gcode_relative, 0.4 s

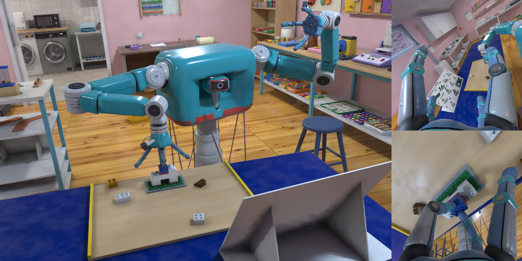R 307 -378 100, 0 0 -100, -96 27 0, 13, tips 0 -13 122, 93 0 111, 0 14 122, -94 0 111. L 391 187 517, 19 -98 -7, -96 -20 21, 126, tips 0 73 123, 73 0 123, 0 -73 123, -73 0 123. Base. Camera 1319 -800 658, -81 45 -37, 51 86 -6

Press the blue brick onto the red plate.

T1 G91 G1 X-0.2 Y-0.3 Z-0.4 A0.0 B0.0 C0.0 S0.0
T1 M100 (thumb) 0.0 3.7 -1.4
T1 M100 (index) -8.1 0.0 7.2
T1 M100 (middle) 0.0 -6.4 -2.4
T1 M100 (ring) 7.8 0.0 6.7
